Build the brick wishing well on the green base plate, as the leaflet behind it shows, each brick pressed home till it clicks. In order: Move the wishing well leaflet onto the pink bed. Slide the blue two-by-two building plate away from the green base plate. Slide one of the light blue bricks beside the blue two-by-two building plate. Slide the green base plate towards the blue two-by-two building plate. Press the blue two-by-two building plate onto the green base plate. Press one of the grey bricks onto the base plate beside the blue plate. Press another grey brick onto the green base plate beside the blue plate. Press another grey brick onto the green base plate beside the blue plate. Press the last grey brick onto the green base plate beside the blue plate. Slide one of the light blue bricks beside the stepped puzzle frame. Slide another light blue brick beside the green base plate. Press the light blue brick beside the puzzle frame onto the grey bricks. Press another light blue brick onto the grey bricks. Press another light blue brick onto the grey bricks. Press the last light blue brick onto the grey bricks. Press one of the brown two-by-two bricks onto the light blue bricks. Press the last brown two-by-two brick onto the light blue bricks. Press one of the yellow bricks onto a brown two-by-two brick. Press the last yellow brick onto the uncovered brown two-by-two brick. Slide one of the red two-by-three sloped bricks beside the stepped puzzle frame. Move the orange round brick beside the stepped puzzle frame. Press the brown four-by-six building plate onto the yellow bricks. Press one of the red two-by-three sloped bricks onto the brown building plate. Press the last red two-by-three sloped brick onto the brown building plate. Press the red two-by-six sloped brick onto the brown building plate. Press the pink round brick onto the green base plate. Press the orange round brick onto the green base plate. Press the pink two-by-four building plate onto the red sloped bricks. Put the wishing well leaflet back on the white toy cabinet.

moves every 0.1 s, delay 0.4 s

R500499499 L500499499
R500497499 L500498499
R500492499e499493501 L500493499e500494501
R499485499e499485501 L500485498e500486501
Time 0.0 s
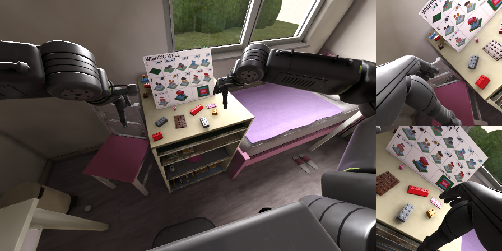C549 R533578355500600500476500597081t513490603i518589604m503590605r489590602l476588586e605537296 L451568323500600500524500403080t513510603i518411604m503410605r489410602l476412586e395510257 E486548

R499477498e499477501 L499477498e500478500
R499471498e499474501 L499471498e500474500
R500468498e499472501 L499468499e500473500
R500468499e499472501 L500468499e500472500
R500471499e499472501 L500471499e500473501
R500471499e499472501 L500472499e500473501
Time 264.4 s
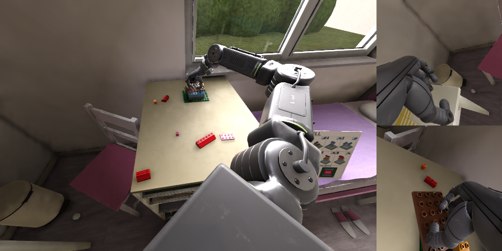C549 R509592404499600499412500547017t514519591i515558592m505538553r491536547l482535543e575550334 L353577243501600500577500436022t514484590i513437592m505463563r492466555l482467550e394542156 E455548

R502503511501503499500
hold
hold
hold
R500500499501500500500
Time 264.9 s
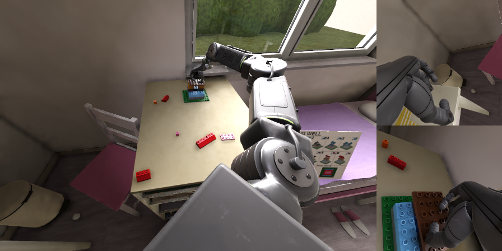C549 R513596424499600499422500562017t514519591i515558592m505538553r491536547l482535543e560548342 L353577243501600500577499436022t514484590i513437592m505463563r492466555l482467550e394542156 E455548

hold
R500500499
R498502499499500501500
R497503499
hold
R500501499
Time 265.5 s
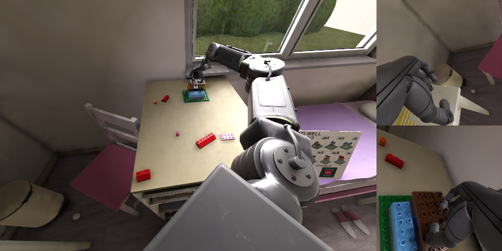C549 R513596424500600500422500563017t514519591i515558592m505538553r491536547l482535543e559548342 L353577243501600500577499436022t514484590i513437592m505463563r492466555l482467550e394542156 E455548

R501501499
R501502499
R502501499
R501501499
R500501500
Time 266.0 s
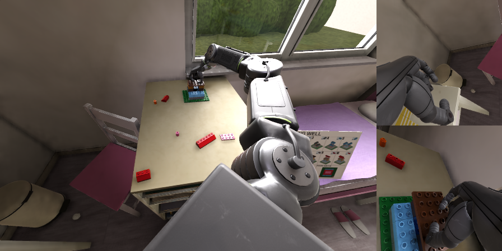C549 R512597424499600499422500563017t514519591i515558592m505538553r491536547l482535543e558548342 L353577243501600500577499436022t514484590i513437592m505463563r492466555l482467550e394542156 E455548

R499501500
R499501498
R500504497
R501508498
R501513499
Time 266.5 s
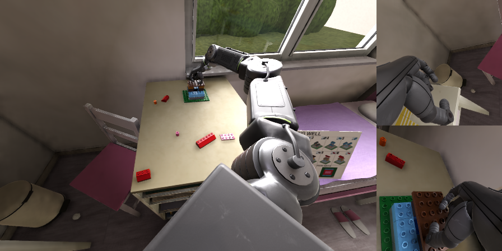C549 R512597425499600499422500563017t514519591i515558592m505538553r491536547l482535543e558549343 L353577243501600500577500436022t514484590i513437592m505463563r492466555l482467550e394542156 E455548

R501517500
R501518500
R501516500
R501513500
R501507501
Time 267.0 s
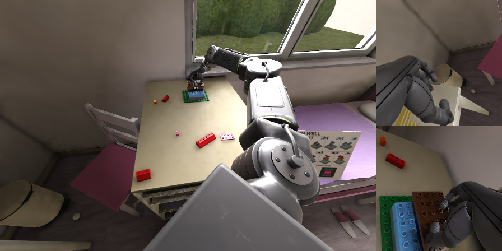C549 R512598425499600500422499563017t514519590i515559591m505538553r491536547l482535543e558549343 L353577243501600500577500436022t514484590i513437592m505463563r492466555l482467550e394542157 E455548

R501503501
R501501500
R501500500
hold
hold
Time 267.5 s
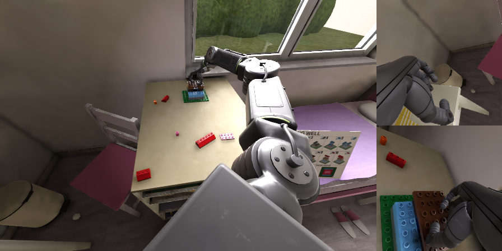C548 R512599425499600499422500563017t514519590i514559590m505538553r491536547l482535543e557550344 L353578243501600500577500436022t514484590i513437592m505463563r492466555l482467550e394542157 E455548

R501500499
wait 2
R501504499499500500500
R501508500498500500500
R501513500
R501516500498500499500
R501517500
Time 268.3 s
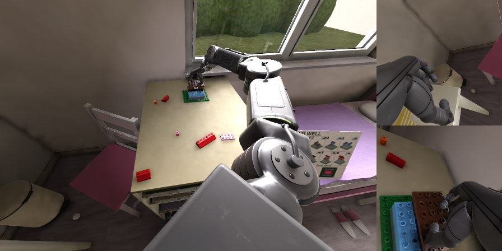C549 R512598424499600499422500563017t514519591i515558591m505538553r491536547l482535543e558549343 L353577243501600500577499436022t514484590i513437592m505463563r492466555l482467550e394542156 E455548

R501516500
R501511500
R502506500
R502503500
R501501500
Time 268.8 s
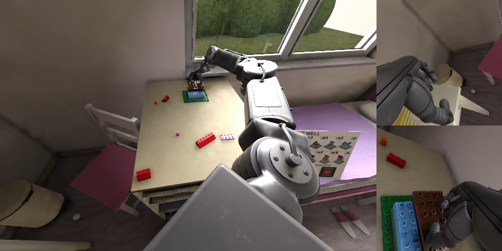C548 R512599426499600498422501563017t514519590i514559590m505538553r491536547l482535543e555550345 L353577243501600501577500436022t514484590i513437592m505463563r492466555l482467550e394542157 E455548

R501501500
hold
hold
hold
R501501499t500505499i500495499
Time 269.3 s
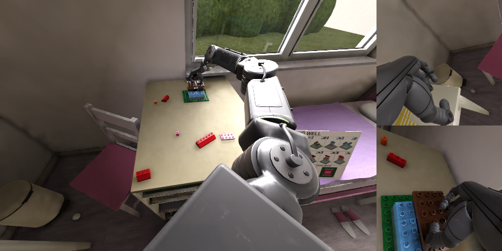C549 R512598425500600497422502563017t514519590i515559590m505538553r491536547l482535543e556550344 L353577243501600500577499436022t514484590i513437592m505463563r492466555l482467550e394542157 E455548

R501499498t500500499i500499500
R498494492500499500500t500499500i500501500e507493497
R494489483500497500500t500498500i500502500
R487485466500493501500t500497500i500503500
R481486450500488500500i500504500m500499504r500498502l500499502
R476489439500483500500i499503500m500500505r500499503
R474492435500480500500t499500500m500500505r500498505l501498505
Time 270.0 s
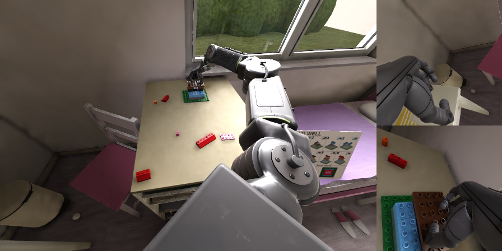C549 R511598423500600497422502562018t514518591i515559591m505538553r491536547l482535543e557549343 L353577243501600500577499436022t514484590i513437592m505463563r492466555l482467550e394542156 E455548

R473494434500477501500m500500505r500499503l500500503
R473495433500475501500m500499504r500500502l500500503
R473497433500473501500m500499504r500500502
R473498433499472500500
R473500433499471500500r500500502l501500501e500498499
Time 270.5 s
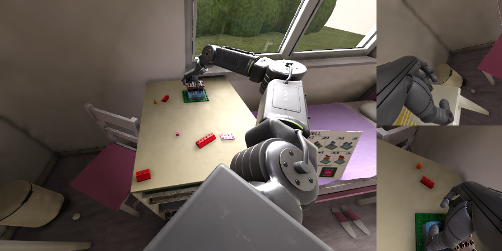C549 R502593401501600498411502545022t514515591i514563591m505537558r491534551l482533547e570548337 L353577243501600500577499436022t514484590i513437592m505463563r492466555l482467550e394542156 E455548

R473501433499470500500e497497502
R473502433499469501500r500500501e493496504
R473504433499468501500l500499501e487494507
R473505433499468501500
R473506433500469501500r500500501
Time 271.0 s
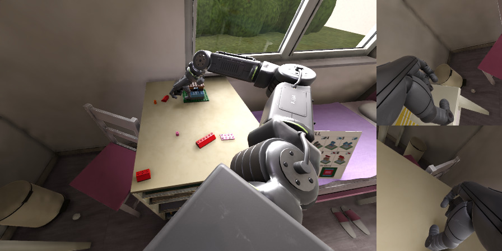C549 R490592373501600499400501506022t513516591i514563591m505536562r491534554l482534549e575549334 L353577243501600500577499436022t514484590i513437592m505463563r492466555l482467550e394542156 E455548

R473508434500469501500
R473509434499470501500
R474512434499471500500
R474514434499472500500e457492515
R474516435499474501500e452493514
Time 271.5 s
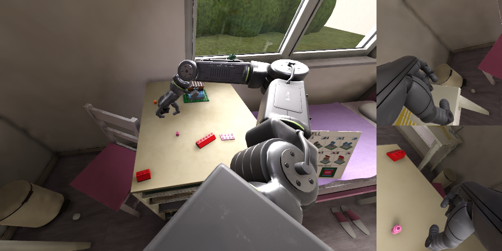C549 R478594345501600500408501461022t513516591i514563591m505536562r491534555l482533550e571547337 L353577243501600500577499436022t514484590i513437592m505463563r492466555l482467550e394542156 E455548

R474519436499476501500e449496513
R475523438499478501500e445501511
R477527442499481501500e444505508
R481527452499485501500e449506504
R487524464499490501500
